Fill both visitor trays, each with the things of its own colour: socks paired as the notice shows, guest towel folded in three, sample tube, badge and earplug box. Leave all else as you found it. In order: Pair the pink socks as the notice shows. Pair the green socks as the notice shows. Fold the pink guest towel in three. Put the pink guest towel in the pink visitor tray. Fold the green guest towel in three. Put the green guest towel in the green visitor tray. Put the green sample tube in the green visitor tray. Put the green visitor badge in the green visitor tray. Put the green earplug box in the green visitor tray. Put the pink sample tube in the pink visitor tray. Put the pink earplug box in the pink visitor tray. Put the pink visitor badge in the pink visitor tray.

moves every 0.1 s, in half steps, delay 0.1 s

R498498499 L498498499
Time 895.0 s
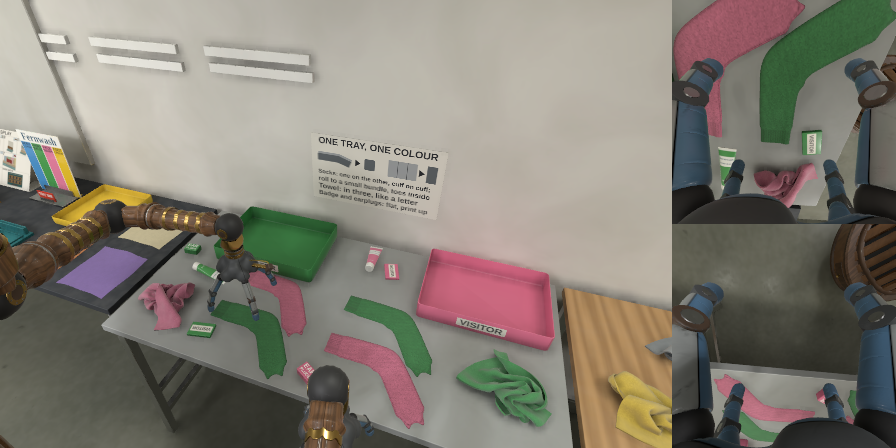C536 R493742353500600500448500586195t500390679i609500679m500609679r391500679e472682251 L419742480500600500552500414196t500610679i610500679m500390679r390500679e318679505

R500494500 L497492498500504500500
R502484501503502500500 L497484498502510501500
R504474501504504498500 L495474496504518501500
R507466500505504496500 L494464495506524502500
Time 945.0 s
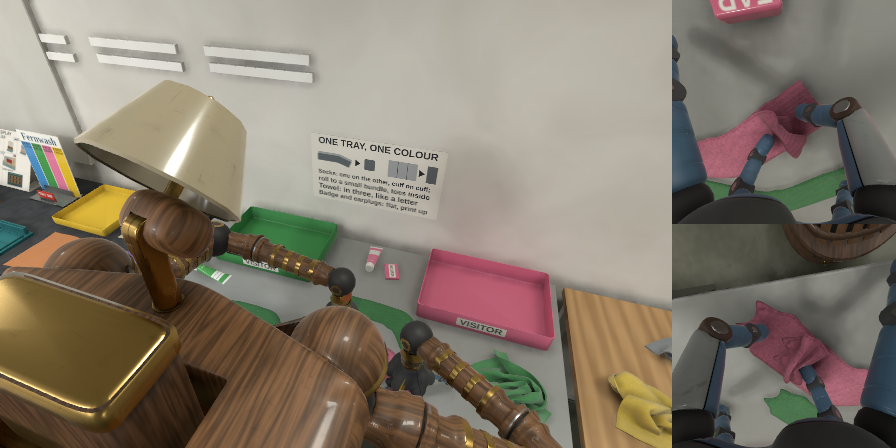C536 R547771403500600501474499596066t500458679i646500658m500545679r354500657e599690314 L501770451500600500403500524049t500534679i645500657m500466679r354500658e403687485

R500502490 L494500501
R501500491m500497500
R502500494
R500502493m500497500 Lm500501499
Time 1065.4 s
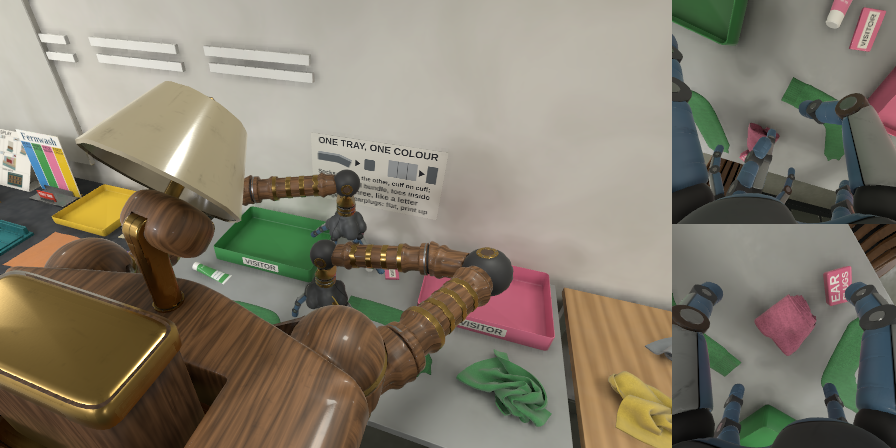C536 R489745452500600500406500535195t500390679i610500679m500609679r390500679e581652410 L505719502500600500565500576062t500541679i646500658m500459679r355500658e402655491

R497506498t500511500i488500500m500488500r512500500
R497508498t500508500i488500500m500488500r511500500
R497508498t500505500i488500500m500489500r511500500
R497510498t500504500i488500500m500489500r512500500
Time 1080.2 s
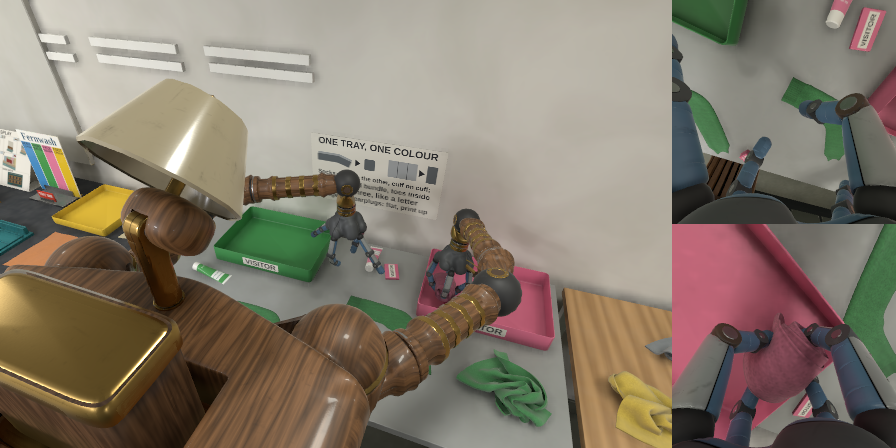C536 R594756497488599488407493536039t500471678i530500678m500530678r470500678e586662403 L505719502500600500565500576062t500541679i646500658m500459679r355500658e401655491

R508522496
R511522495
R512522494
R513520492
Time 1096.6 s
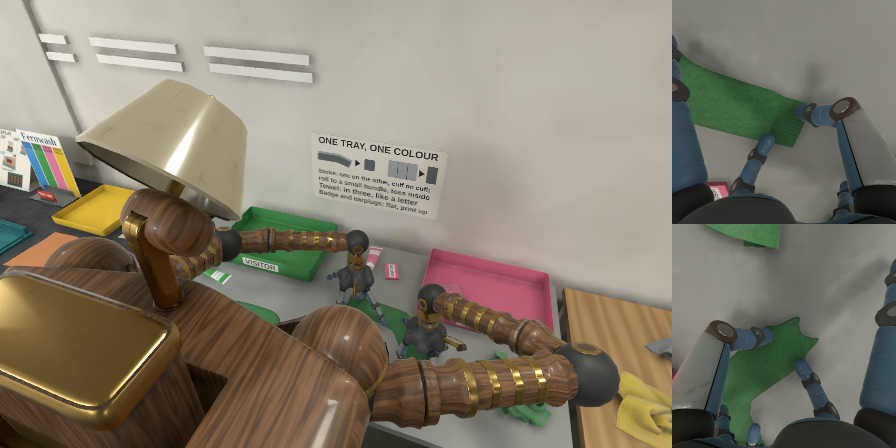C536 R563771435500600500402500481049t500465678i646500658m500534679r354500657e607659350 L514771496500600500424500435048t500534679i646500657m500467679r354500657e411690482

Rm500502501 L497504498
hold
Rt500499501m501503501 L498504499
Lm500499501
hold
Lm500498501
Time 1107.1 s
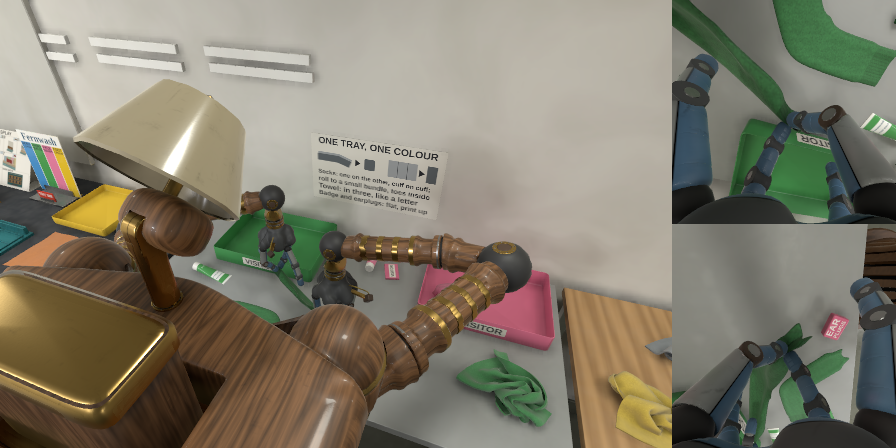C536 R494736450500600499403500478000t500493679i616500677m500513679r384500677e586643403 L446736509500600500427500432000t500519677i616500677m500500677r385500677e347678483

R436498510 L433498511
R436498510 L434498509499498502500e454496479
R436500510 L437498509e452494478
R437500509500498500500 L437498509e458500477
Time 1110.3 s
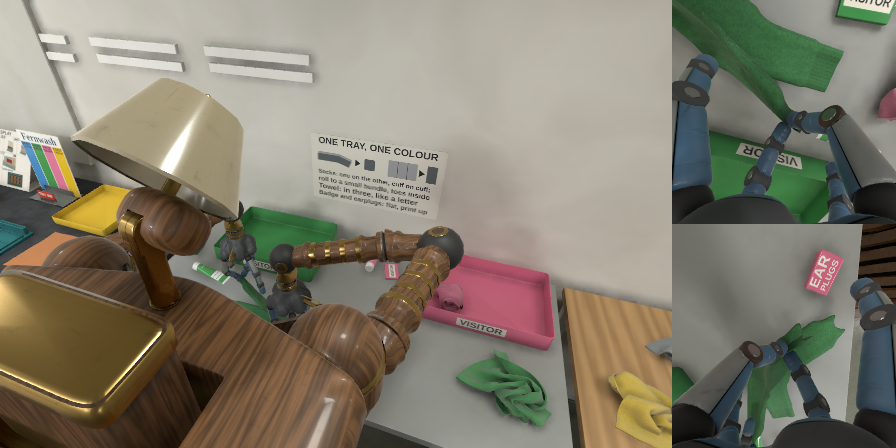C536 R461748451500600500403500476000t500493679i616500677m500513679r384500677e560652429 L412748510500600500429500430000t500519677i616500677m500500677r385500677e319685466

R481518479 L481516479e482508484
R481516479 L481518479e482506484
R481516479 L481518479
R482518480 L482516480
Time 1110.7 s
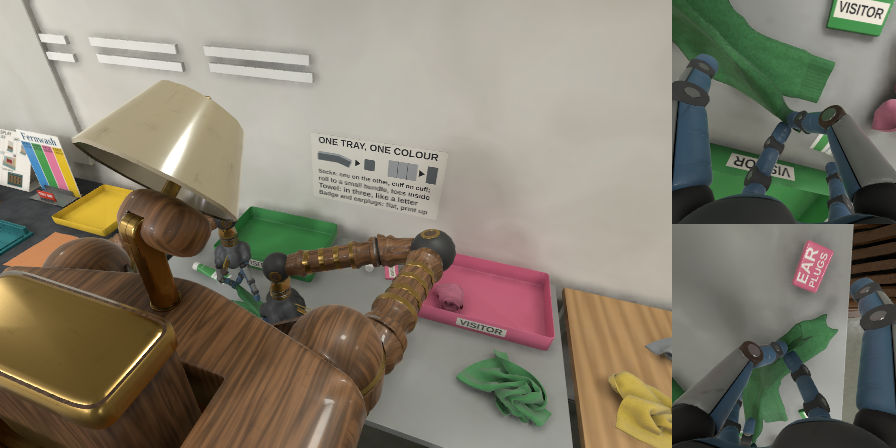C536 R457753447501600500403501476000t500493679i616500677m500513679r384500677e557656432 L408753506500600500429500430000t500519677i616500677m500500677r385500677e314687462

R481520479e480514510 L482516480
R480518480e479508512 L480518480
R480518480e483514510 L480518480
R481520479 L481518479
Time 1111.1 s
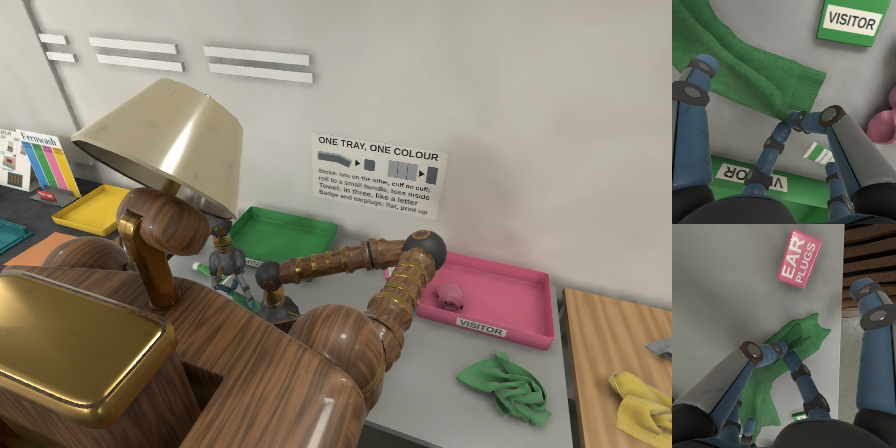C536 R452757443501600500403501476000t500493679i616500677m500513679r384500677e552658434 L403757502500600500429500430000t500519677i616500677m500500677r385500677e310689457

R484516481 L484514481
R487514483 L486514482
R488510486 L489512485
R491508489 L493508490
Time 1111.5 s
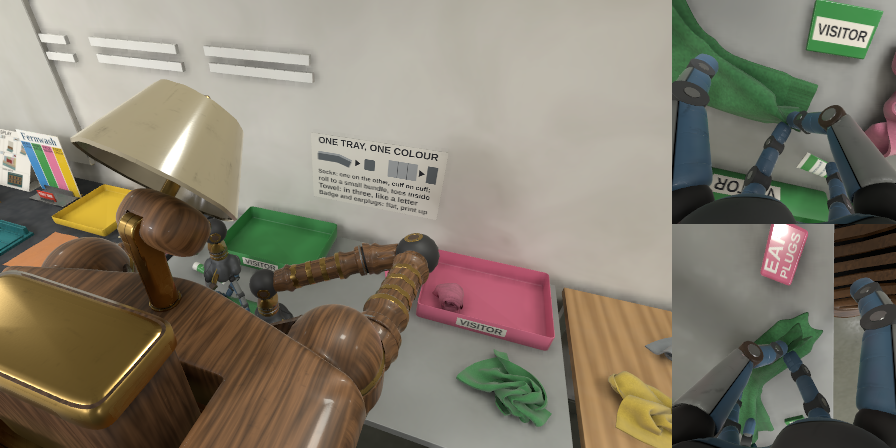C536 R448761440501600500403501476000t500493679i616500677m500513679r384500677e549662436 L399761498500600500429500430000t500519677i616500677m500500677r385500677e307692452

R496506492 L495502494
hold
hold
R501498498
hold
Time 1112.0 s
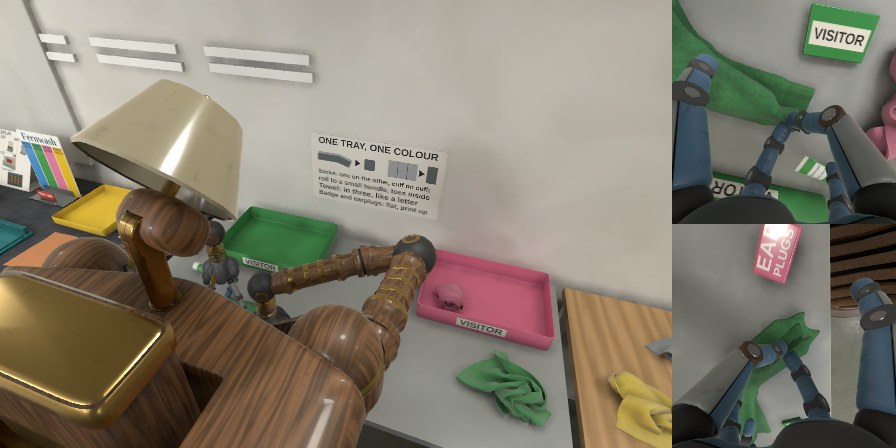C536 R447762439500600500403500476000t500493679i616500677m500513679r384500677e547664436 L398762498500600500429500430000t500519677i616500677m500500677r385500677e306692450

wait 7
R500502497 L500502497
R498506496 L498506496
R497510493 L497510493
R497514493 L497514493
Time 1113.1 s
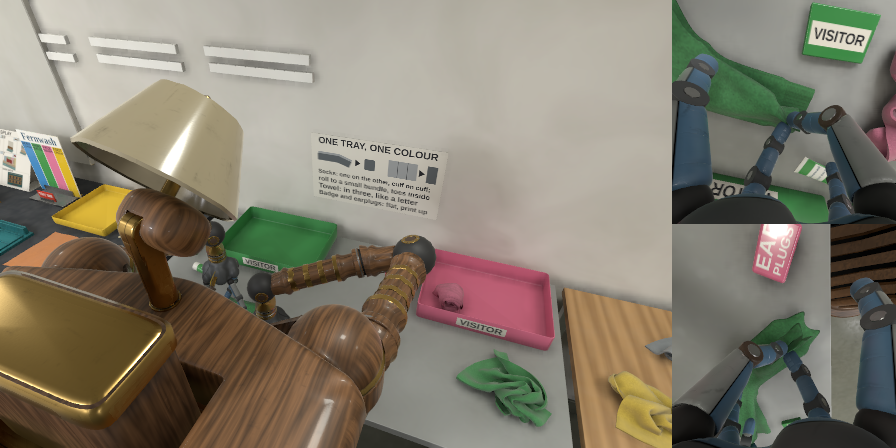C536 R447763439500600500403500476000t500493679i616500677m500513679r384500677e547664437 L398763497500600500429500430000t500519677i616500677m500500677r385500677e305693450

R497516493 L496516495
R495514494 L496516495
R495514494 L497514493
R495514494 L497514493
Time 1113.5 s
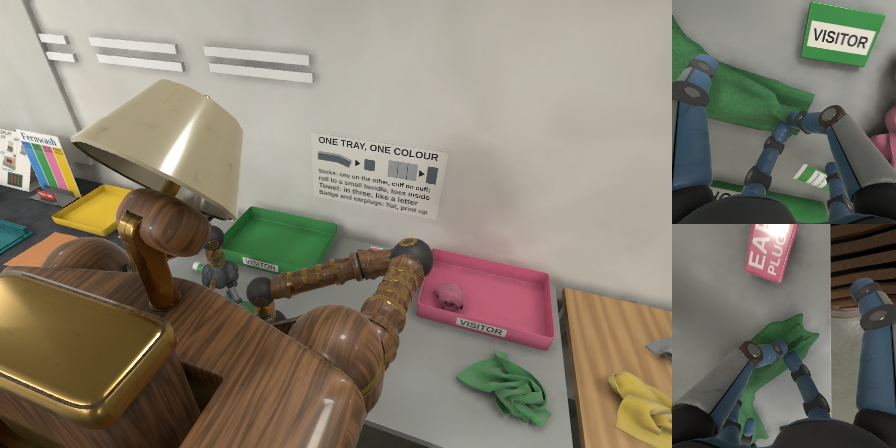C536 R446766438500600500403500476000t500493679i616500677m500513679r384500677e546667437 L397766497500600500429500430000t500519677i616500677m500500677r385500677e305695448

R499512494502500501500 L496510495
R501506496 L498506496
R500502497
hold
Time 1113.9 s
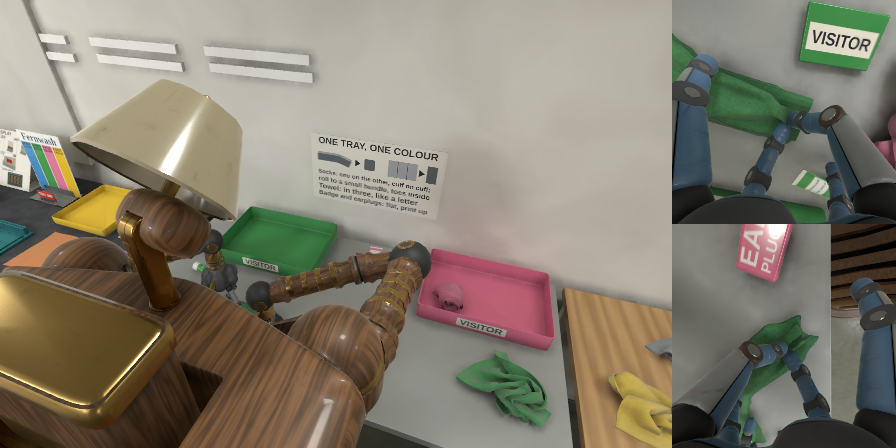C536 R445769437500600500403500476000t500493679i616500677m500513679r384500677e545669437 L396769496500600500429500430000t500519677i616500677m500500677r385500677e304696447

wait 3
Rt500512492i503500499m500481488r497500499 Lt500491495i503500498m500512491r497500499
Rt500496498i514500493m500498495r486500492 Lt500501498i515500492m500493498r486500493
Rt500478500i524500486m500516499r479500488 Lt500513501i524500486m500472503r474500484
Rt500473501i522500486m500523501r479500487 Lt500517502i522500486m500466503r478500486
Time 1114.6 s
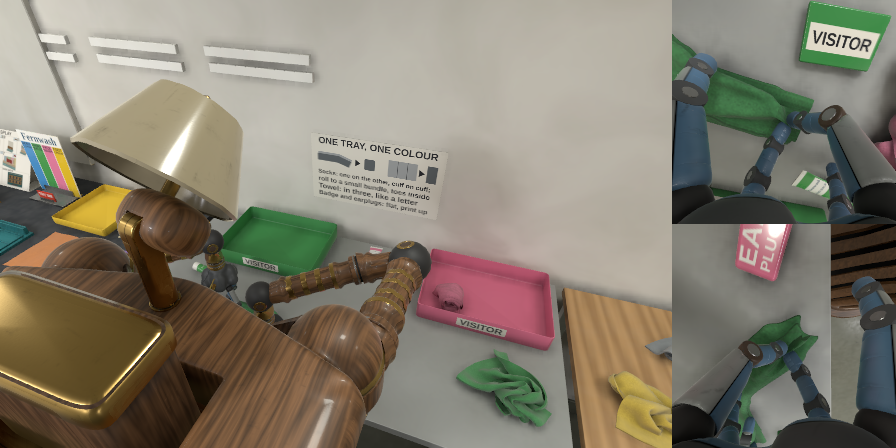C536 R445769437500600501403500476001t500492678i620500675m500513678r381500676e545669437 L396769496500600500429500430000t500518677i619500675m500499676r381500676e305696447

Rt500475501i518500486m501525503r481500487 Lt500516503i516500489m500469504r484500489
Rt500488500i507500494m500514502r488500491 Lt500507501i510500492m500483501r490500492
Ri505500496
Ri505500496m500501500
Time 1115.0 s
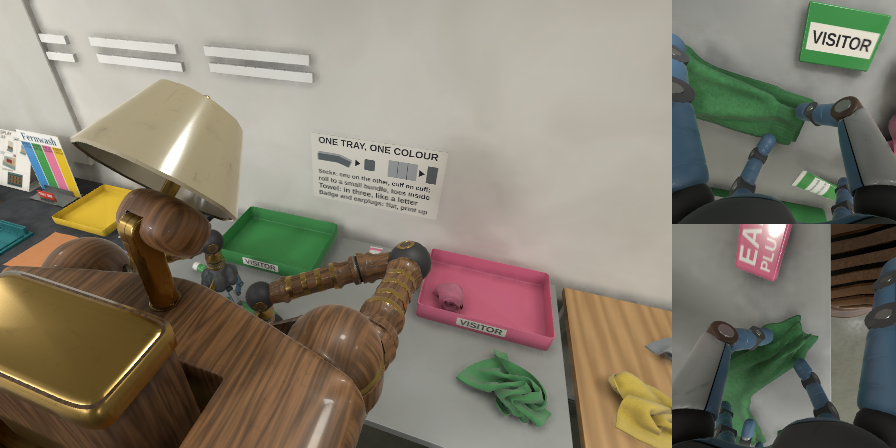C536 R445769437500600501403500476051t500465679i641500662m500535679r357500660e545669437 L396769496500600500429500430050t500536679i643500660m500466679r356500660e305696447

hold
Lr497500497
Ri502500498
hold
hold
hold
Ri503500497
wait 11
R501492498 L501490498
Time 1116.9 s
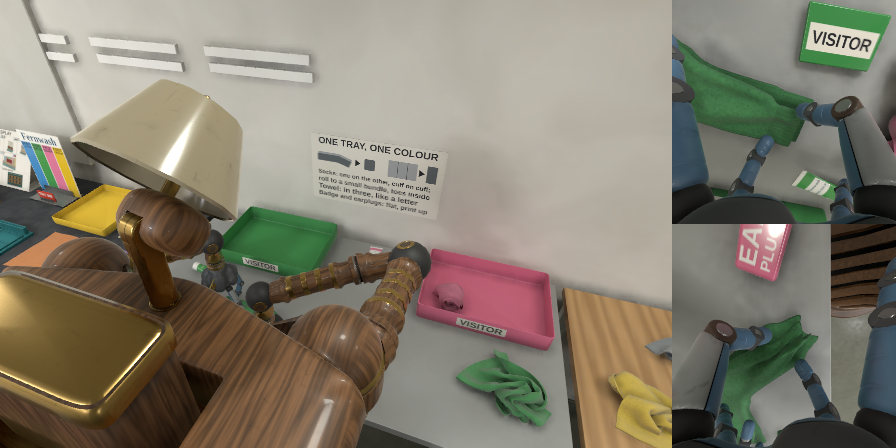C536 R445769437500600501403500476052t500464679i644500660m500536679r355500659e545669437 L396769496500600500429500430052t500536679i646500658m500464679r356500660e305696447

R501484498e500484503 L501482498
R502476497 L501472498501502498500
R502470497 L501466496e497480508
R502466497497500500500 L501462496
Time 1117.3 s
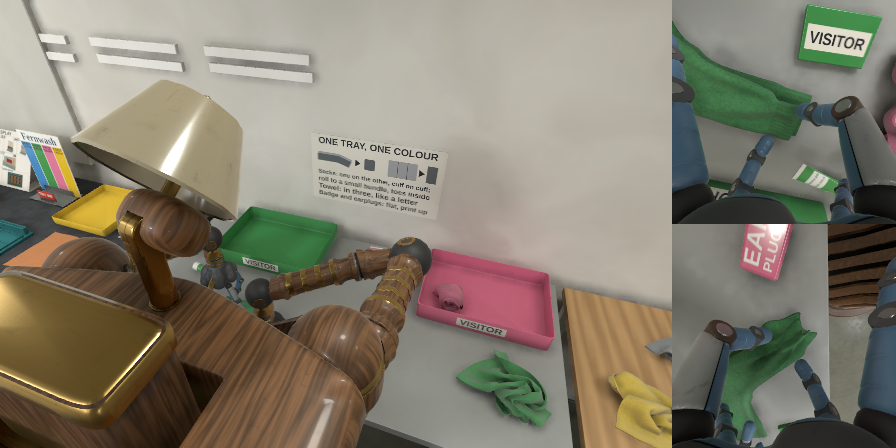C536 R445765437500600501403500476052t500464679i644500660m500536679r355500659e545666437 L396765496501600500428501430052t500536679i646500658m500464679r356500660e304695447

R501466498 L501460498
R501466498r498500498 L501460498
R501468498 L501464498
R500476497 L501472498
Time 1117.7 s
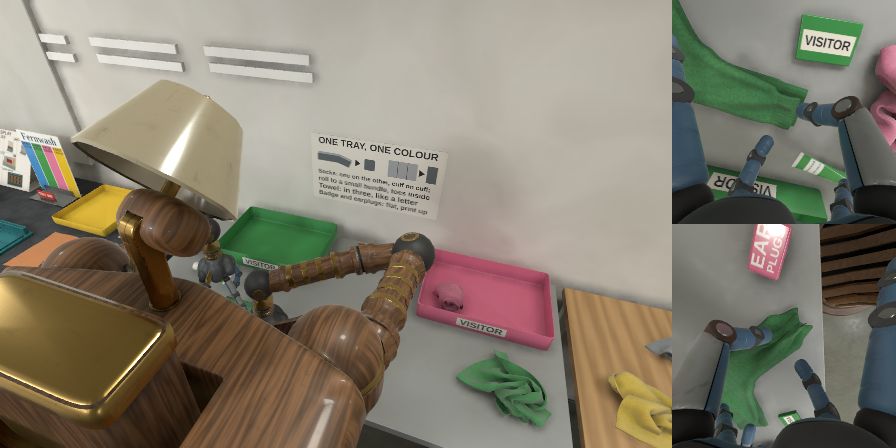C536 R445758437500600500403500476052t500464679i644500660m500536679r356500659e546663437 L396756496501600500428501430052t500536679i646500658m500464679r356500660e303690449

R500486497 L500482497
R501492498
L501496498
hold
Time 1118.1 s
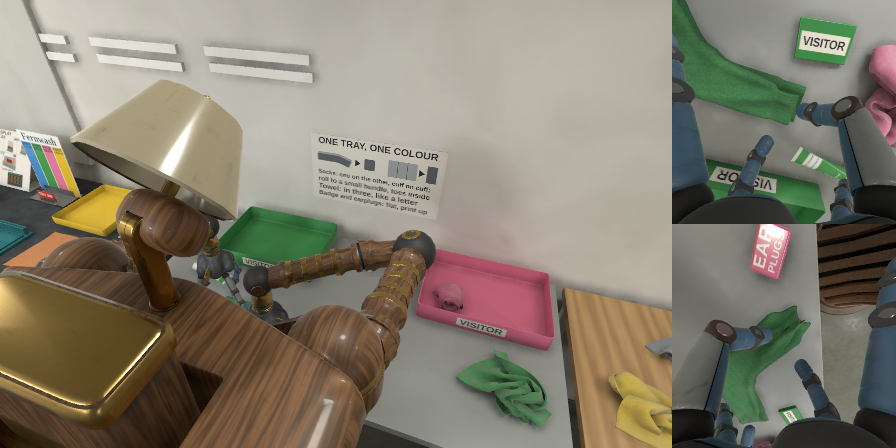C536 R445755437500600499403500476052t500464679i644500660m500536679r356500659e547661437 L396753496501600500428501430052t500536679i646500658m500464679r356500660e303689449

L501498498502500501500
hold
hold
R509494494 L505494494500506500500t500497500m500503500r498500498
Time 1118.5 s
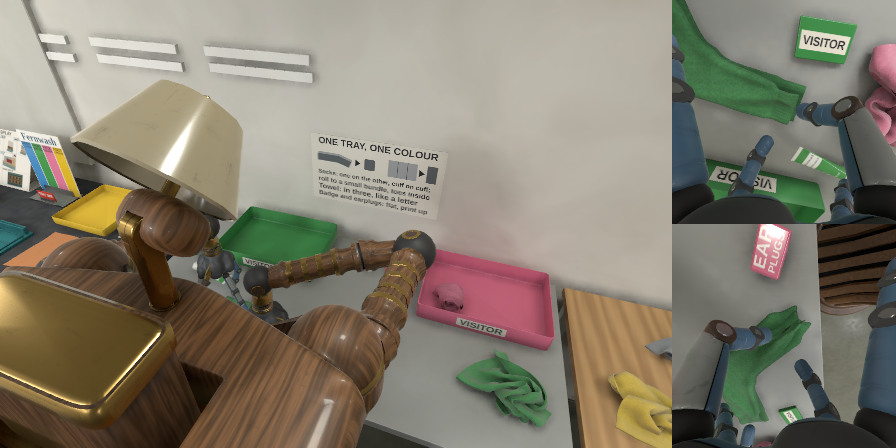C536 R445755437500600499403500476052t500464679i644500660m500536679r356500659e547661437 L396753496500600501428501430052t500536679i646500658m500464679r356500660e303689450

R519490494 L511492488500514500500t500497499m500504499
R529486494 L518488486500520500500t500489495i498500502m500517493r501500500
R536482491e532480483 L522486484500526500500t500497500i500500499m500503500r497500497
R541480488e537478480 L525484483500530500500t500492497i498500501m500512495r498500498
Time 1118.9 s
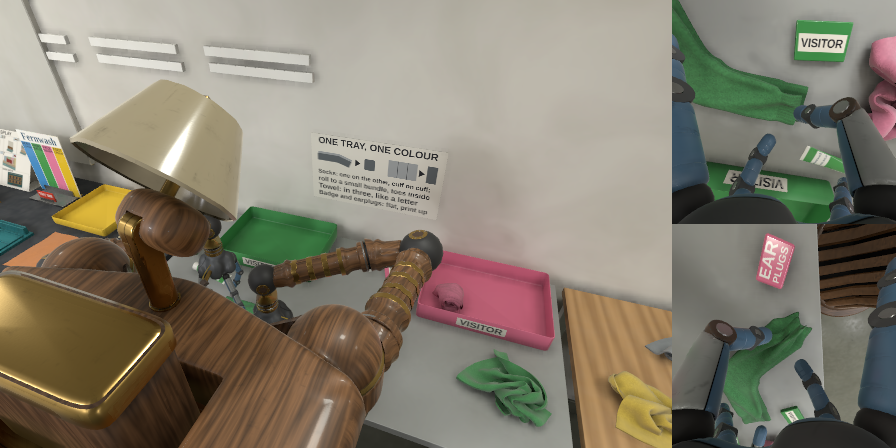C536 R450753436500600500403500476052t500464679i644500660m500536679r356500659e550659435 L399752494500600500420501440036t500529676i645500658m500473676r359500662e303687451

R544480490e542478476 L526482482500532500500t500505503i501500499m500494504r494500494
R546478491500496500500 L525482479499534502500t500498499i503500497m500503499r495500496e514480525
R545476493500494500500 L526482477499534502500t500492496i501500499m500512494r499500499e515478523
R544478494501494498500 L529484477500532500500t500501502i505500496m500496502r495500496e516484522
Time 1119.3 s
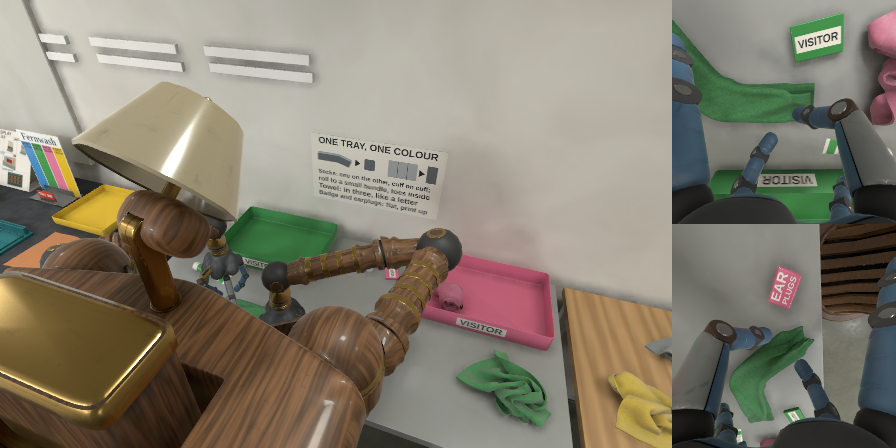C536 R460748434499600500403499474052t500464679i644500660m500536679r356500659e560654430 L404748490500600500408500462035t500529677i642500661m500474677r359500662e306684455

R544482497501492498500 L529486474500532500500t500504503r495500496e515488521
R545480503500492500500 L528490471500534500500i505500496r495500496
R547480507500492500500 L528494471500534500500t500503501i505500496r496500497
R546482508500492500500 L529496467498532499500i503500497
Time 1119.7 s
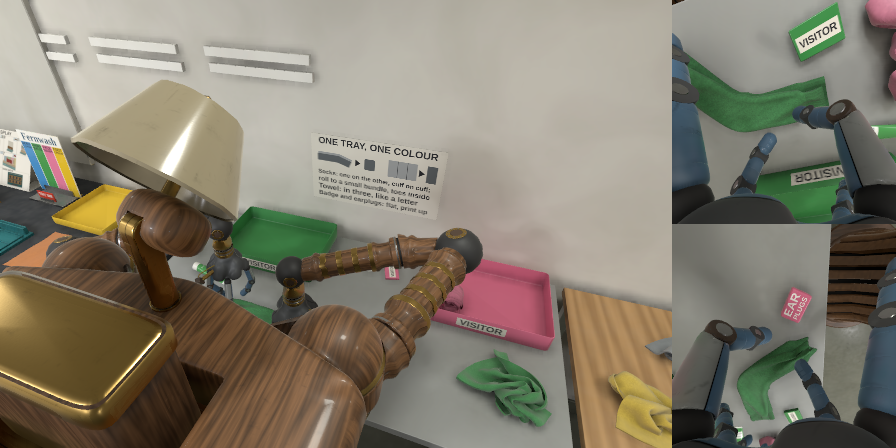C536 R469744435500600501405500469052t500464679i644500660m500536679r356500659e569648423 L410746485500600501401500487040t500530679i644500659m500470679r355500658e309680459

R545484513498492499500 L529498464498532499500i501500499
R543484519498490499500 L529502459500532500500i501500499
R542486520500488500500 L532504456500532500500i503500498
R542486520501488498500 L534504456500534500500
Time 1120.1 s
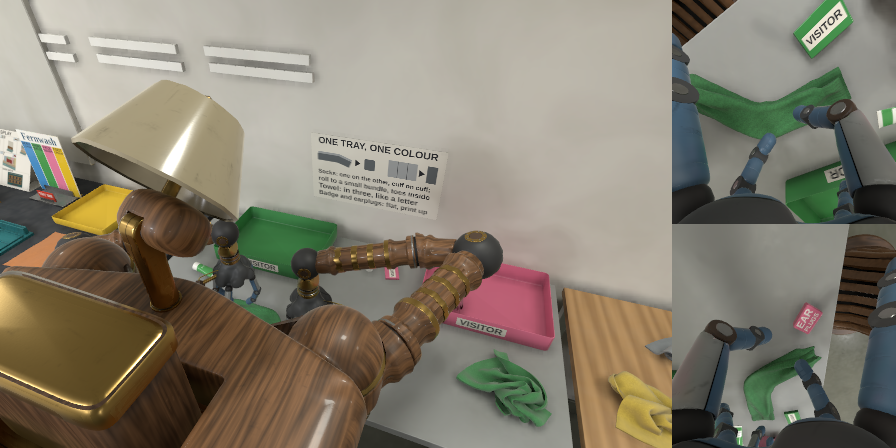C536 R479740439500600500408500461052t500464679i644500660m500536679r356500659e576645415 L417746477500600500401500512041t500531679i644500659m500470679r354500658e313680463

R542486520501486498500 L534502456500534500500i501500498
R542486520500484500500 L534502456500532500500e533496526
R542486520500486500500 L533504455500532500500e533494526
R541486522500486500500 L533504455500532500500i501500500
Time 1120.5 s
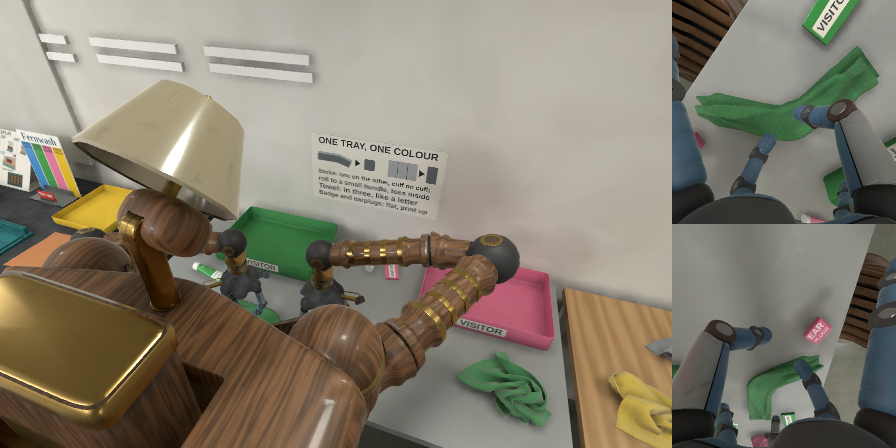C536 R488737444500600500413500451052t500464679i644500660m500536679r356500659e582642408 L424747467500600500407500537041t500531679i645500657m500470679r354500657e319680468

R541486522500486500500 L533502457498532499500i500500501
R542486520503486500500e516488475 L533502457498534499500i500500501
R540486519503484500500e516484475 L533504455500534500500
R540484519500484500500 L533504455500532500500
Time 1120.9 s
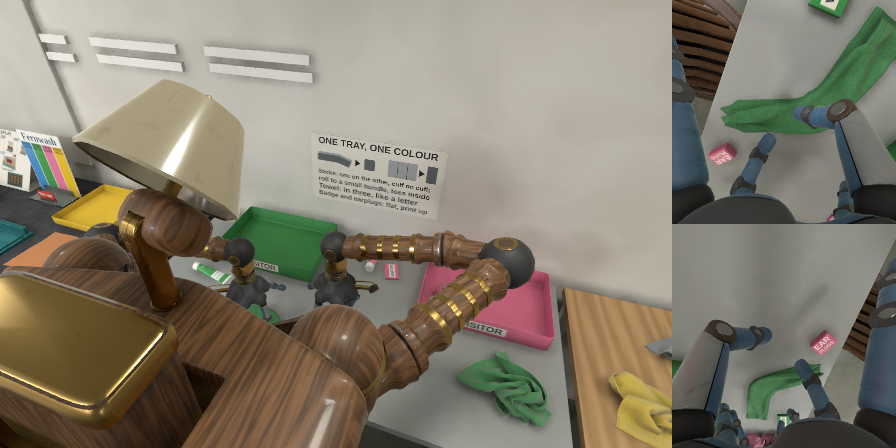C536 R498735449500600500419500441052t500464679i644500660m500536679r356500659e587639402 L431748458500600500420500560041t500531679i646500657m500470679r354500657e327679474

R541484522500486500500 L532502456500532500500
R541486522500486500500 L532502456500532500500
R542488520500486500500 L532504456500534500500
R542486520501486498500 L529508459500534500500
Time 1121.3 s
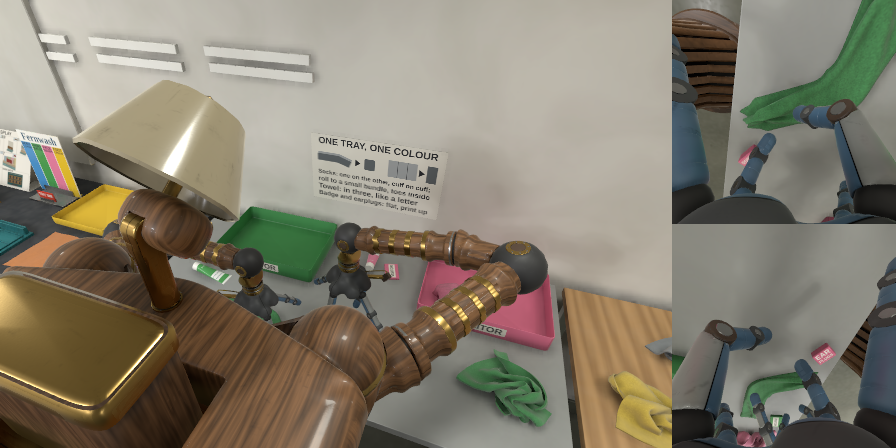C536 R507732454499600500427499432052t500464679i644500660m500536679r356500659e590637397 L439749448500600500438500578041t500531679i645500659m500470679r354500657e338680479

R539486521501486498500e509490484 L524512463500532500500
R539486521500484500500 L517518466500532500500
R539486521500486500500 L509524470500532500500
R536486519501488498500 L508526476500528500500
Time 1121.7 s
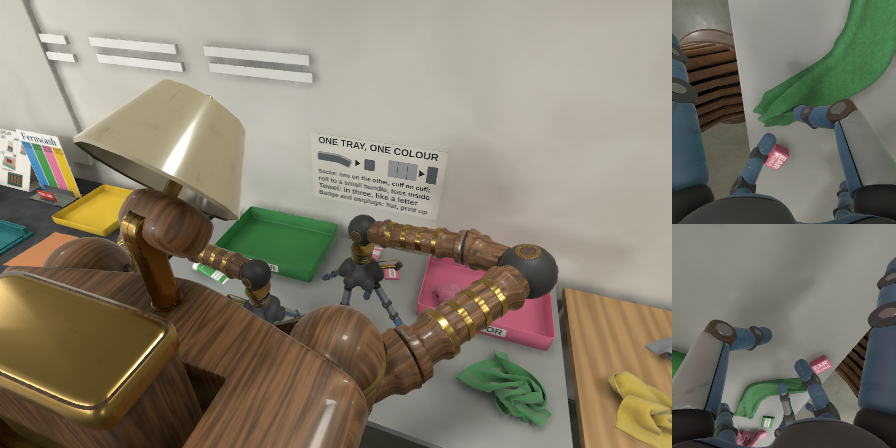C536 R516729459499600500435499424052t500464679i644500660m500536679r356500659e592635392 L443753440499600501460499592041t500531679i645500659m500470679r354500657e349680483

R528488516501490498500 L504522481500524500500
R522492511501492498500 L502516487501518498500
R514494508500494500500 L500512490501512498500
R505494504 L500506493500506500500
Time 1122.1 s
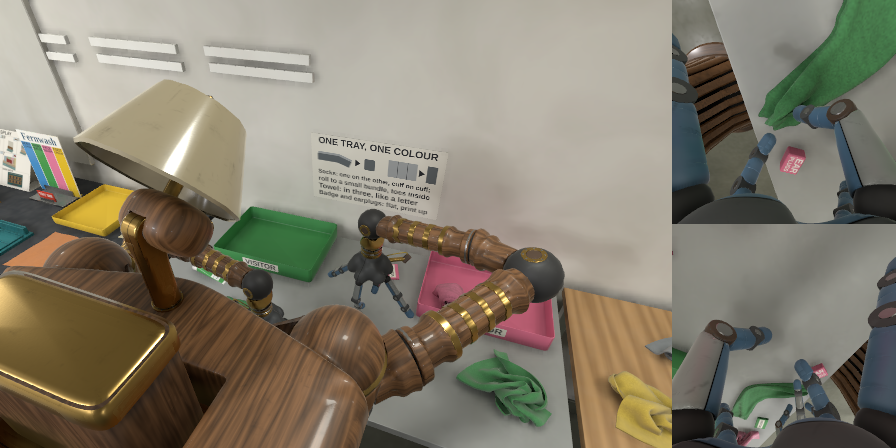C536 R522727462500600500441500419052t500464679i644500660m500536679r356500659e594635389 L444758437500600501476499597041t500531679i645500659m500470679r354500657e353682484

hold
R498500499501500498500
hold
hold
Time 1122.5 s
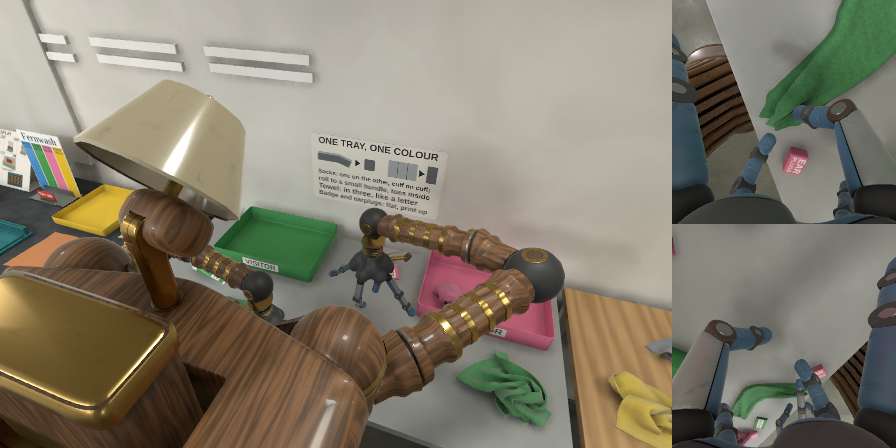C536 R523727463500600500442500419052t500464679i644500660m500536679r356500659e594635389 L445758436499600501478499597041t500531679i645500659m500470679r354500657e354682484

hold
L498500499
R497498498 L496500499
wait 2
R498498499
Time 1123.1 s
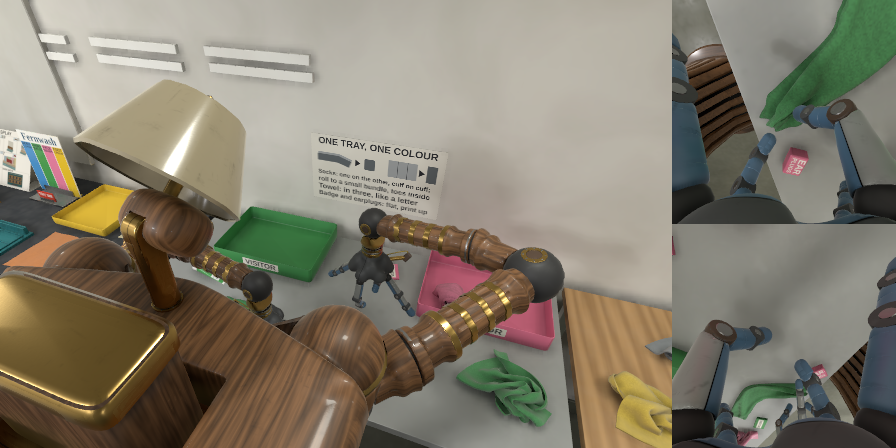C536 R523727463500600500442500419052t500464679i644500660m500536679r356500659e594635389 L444758437500600501477499597041t500531679i645500659m500470679r354500657e353682484

hold
L500506500
L500520500
L498530499
L500532500503500500500
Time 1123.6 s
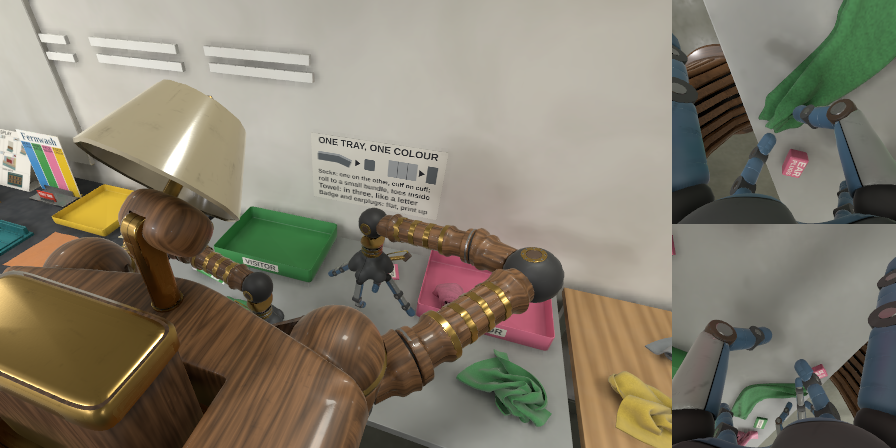C536 R523726463500600500442500419052t500464679i644500660m500536679r356500659e594635389 L444761437499600501478499597041t500531679i645500659m500470679r354500657e353683484

L500532500
L500532500
L498526499
hold
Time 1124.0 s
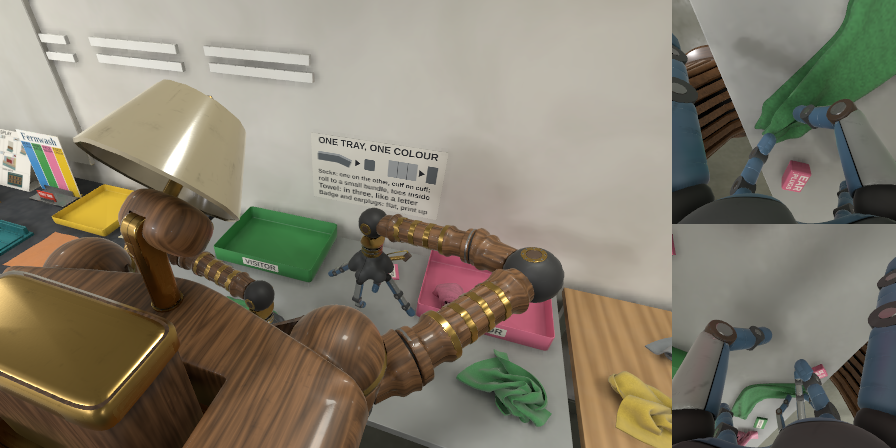C536 R523726463500600500442500419052t500464679i644500660m500536679r356500659e594635389 L444768437499600502478498597041t500531679i645500659m500470679r354500657e353686482

L498500499
hold
hold
L498500499
L498502499
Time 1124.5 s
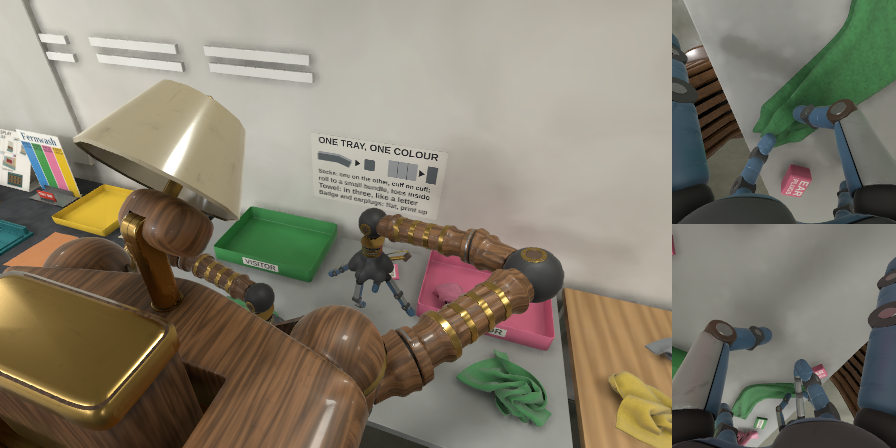C536 R523726463500600500442500419052t500464679i644500660m500536679r356500659e594635389 L444770437500600502478498597041t500531679i645500659m500470679r354500657e353687482

hold
hold
L500502497
hold
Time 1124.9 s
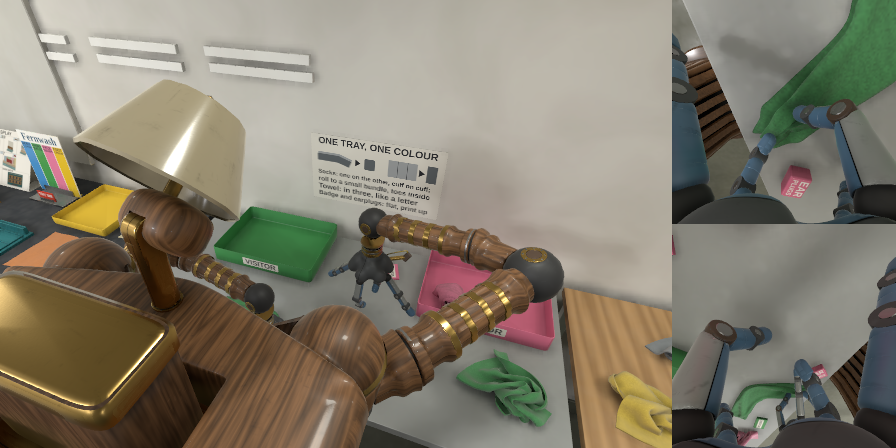C536 R523726463500600500442500419052t500464679i644500660m500536679r356500659e594635389 L444770437500600502478498597041t500531679i645500659m500470679r354500657e353687482

hold
L498502499m500499500
hold
Lm500498500
L500502500
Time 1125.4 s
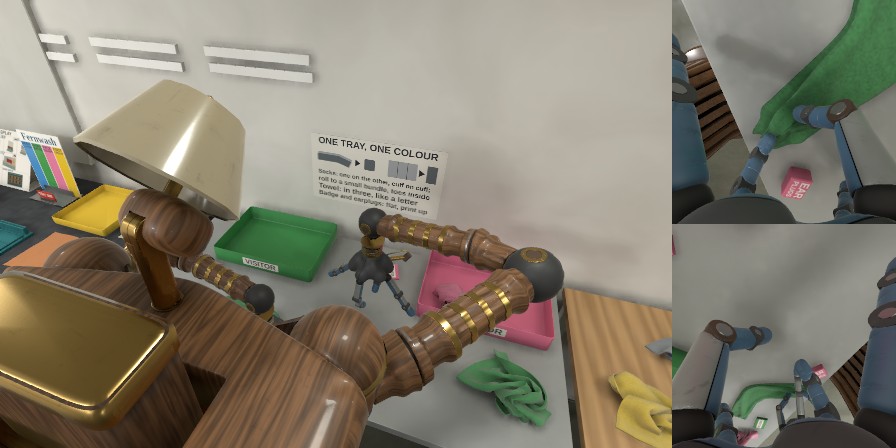C536 R523726463500600500442500419052t500464679i644500660m500536679r356500659e594635389 L444771437500600502478498597041t500531679i645500659m500470678r354500657e353688482

hold
Lm501498501
hold
Lm500498502
Lt500501500
hold
L498502499t500495500m500504500
L497502500t500496500
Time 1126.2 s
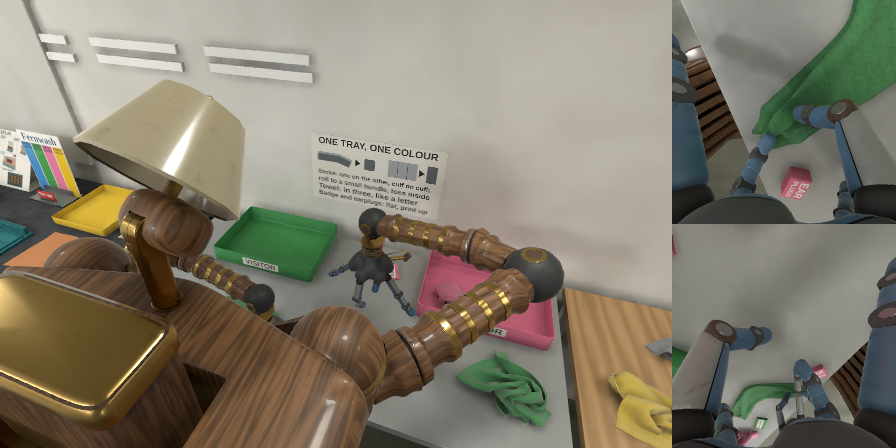C536 R523726463500600500442500419052t500464679i644500660m500536679r356500659e594635389 L444771437500600502478498597041t500531679i645500659m500470679r354500657e353688482

Lt500495500m500505500
L498502503t500495500m500504500
L498502503m500504501
L498502503t500495500m500504501
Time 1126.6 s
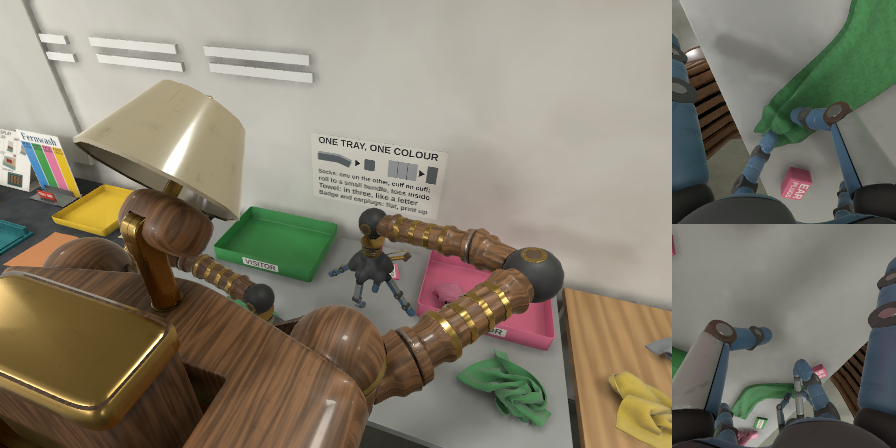C536 R523726463500600500442500419052t500464679i644500660m500536679r356500659e594635389 L444771438500600502478498597031t500525679i645500659m500475678r354500657e352687482

Lt500495500m500504501
L499504502t500495500m500504500
L498502503t500495500m500504500
L498502503t500495500m500504501
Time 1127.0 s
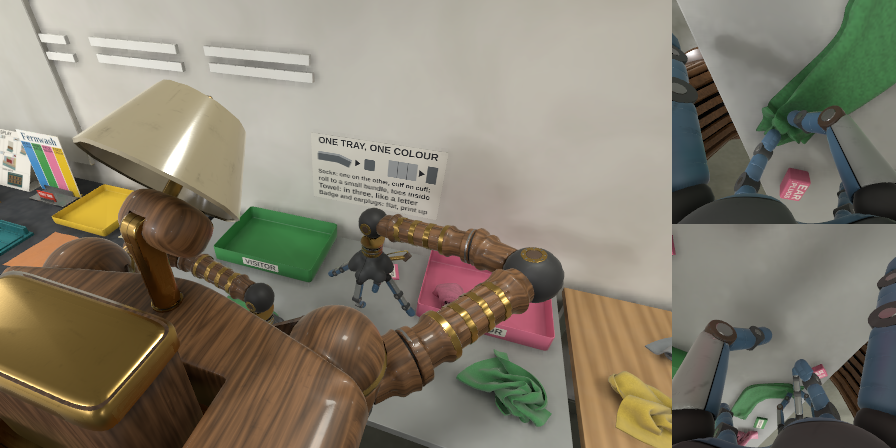C536 R523726463500600500442500419052t500464679i644500660m500536679r356500659e594635389 L444771438500600502478498597019t500520679i645500659m500481678r354500657e352687482

L498502503t500495500m500504501
Lt500495500m500504501
L499504502t500494500m500505500
L498504503t500494500m500506500
